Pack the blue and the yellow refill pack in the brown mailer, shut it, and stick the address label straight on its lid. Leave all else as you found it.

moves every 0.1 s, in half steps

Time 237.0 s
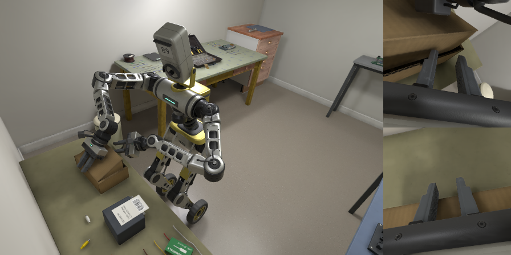C537 R393697422450569447427500569028e396638515 L420692453408537515496455589028e534673411

R501506501482500516500 L512490511
R503508500490498509500 L519490518
R500502500493498507500 L513496515
L505498506
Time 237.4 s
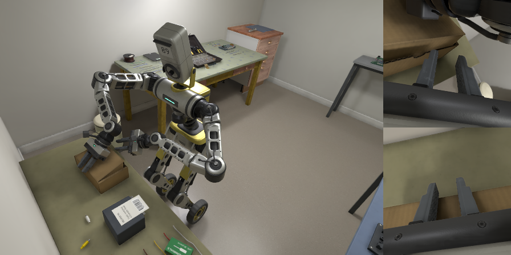C537 R394698422447562443427500568028e395638515 L423691456408537514496456590028e535674411

hold
hold
L512488487492502494504
L526474472482506489500
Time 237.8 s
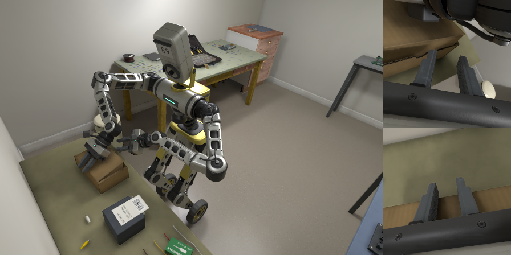C537 R394698422447562442427500568028e395638515 L425689454409540513496460591032e536672411

L538466458474510486500e537412491
L544464453470512484500
L546466449470512484500
L546472446468514485500
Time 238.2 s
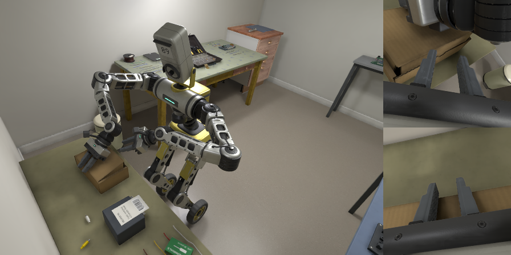C537 R394698422447562442427500568028e395639515 L434681444416552511501481598032e546655410

R499502501492502509500 L544478445468516488500
R497500503485502516500 L543484446467518490500
R499500501479502521500 L540492446467518490500
R500498503475502523500e502512493 L539498444466518492500
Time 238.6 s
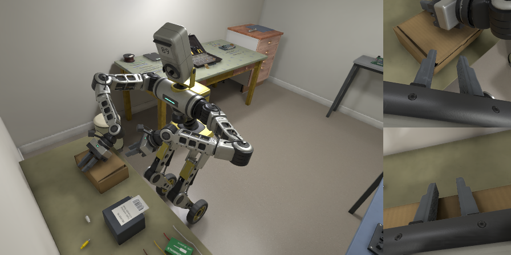C537 R393697422439549437428500569028e395640515 L443678432421561507513505599032e556651413

R501498501476500521500 L536504441465518494500
R501498501482498519500 L535508443465518494500
R501500501488498511500 L533512444466518495500
L533516444465518496500
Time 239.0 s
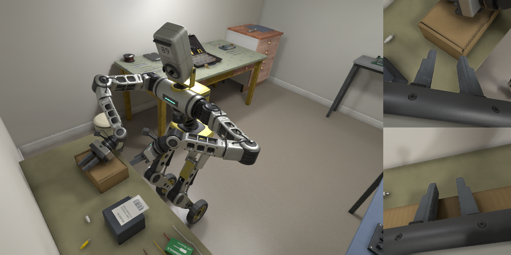C537 R393696422436535432427501569028e395642514 L451680420424565501526529592032e564651416

L533520444465516496500
R500508500500500503500 L532522445466516498500
L532526445466516498500
L530528444463516498500
